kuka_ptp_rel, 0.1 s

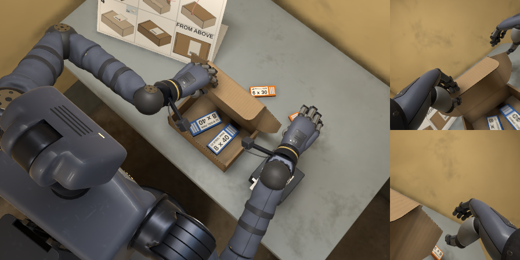R joints -5 21 2 122 14 -42 19, 547 -269 196, 60 14 -79, 80 -10 59, 51, tips 15 13 124, 21 79 125, 4 80 125, -12 80 122, -27 80 109. L joints 56 27 -83 127 0 -85 79, 473 -18 224, 39 -15 -91, -88 22 -42, 15, tips 15 -32 124, 21 -61 127, 4 -63 126, -13 -65 122, -29 -67 110. Torso joints 780. Base. Camera 32 -281 1332, 27 19 -94, 58 -82 0

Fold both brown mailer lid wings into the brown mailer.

R: PTP_REL {A1 -0.04, A2 -0.01, A3 0.00, A4 -0.02, A5 -0.01, A6 0.06, A7 -0.01}
R: GRIP(44.7)
R: SET_thumb({thumb_x 0.0, thumb_y 1.5, thumb_z 0.0})
L: PTP_REL {A1 1.72, A2 1.88, A3 2.08, A4 1.62, A5 3.20, A6 0.31, A7 -1.32}
L: GRIP(44.7)
L: SET_thumb({thumb_x 0.5, thumb_y -1.0, thumb_z -0.4})
L: SET_middle({middle_x 0.8, middle_y -3.9, middle_z -0.6})
